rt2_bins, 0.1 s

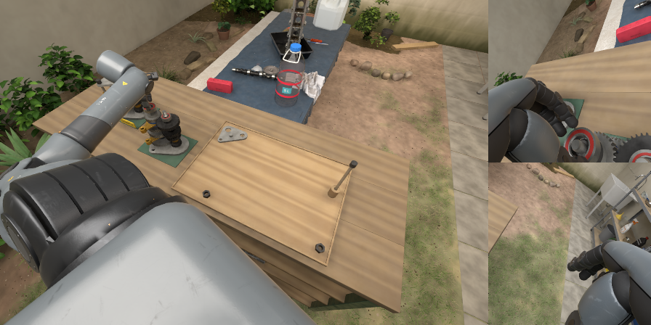R 486 -380 331, 0 0 -100, 100 0 0, 96, tips 17 -13 122, 29 106 123, 6 107 125, -18 107 121. L 327 751 217, 0 0 -100, -49 -87 0, 35, tips 17 -22 124, 26 -73 125, 6 -73 124, -13 -40 66. Base. Head 43 54. Camera 104 50 721, 43 40 -81, 68 -73 0

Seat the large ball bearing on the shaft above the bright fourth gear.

0 128 128 128 128 128 128 0 128 128 128 128 128 128 128 128 128 128 128 128 128 128 129 128 128 128 183 128 134 130 128 126 129 128 126 129 128 128 128 128 128 128 128 128
